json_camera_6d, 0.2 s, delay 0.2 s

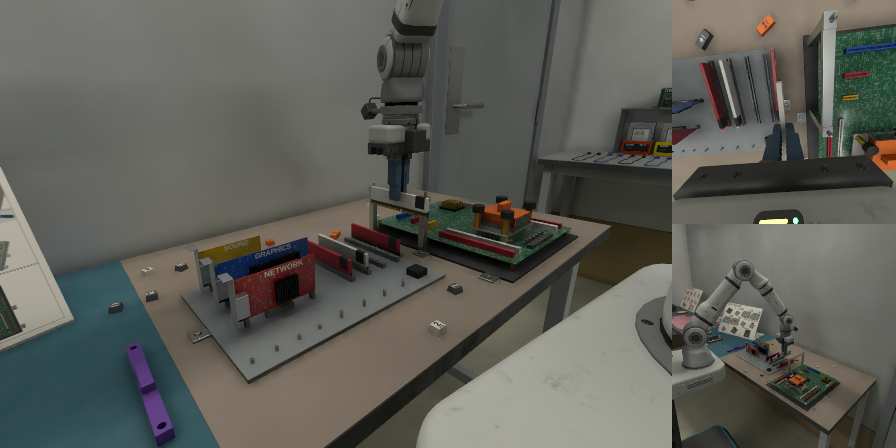R 113 -57 626, 2 95 31, 78 -21 58, 6. Base. Camera 268, -3 -95 -32
{"arm": {"position": [0.113, -0.057, 0.626], "rotation": [-0.620, -0.233, 0.749, 0.784, -0.208, 0.584], "gripper": 0.006}, "base": [0.000, 0.000, 0.000]}

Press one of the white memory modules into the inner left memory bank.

{"arm": {"position": [0.221, -0.096, 0.611], "rotation": [-0.630, -0.224, 0.744, 0.776, -0.223, 0.590], "gripper": 0.000}, "base": [0.000, 0.000, 0.000]}
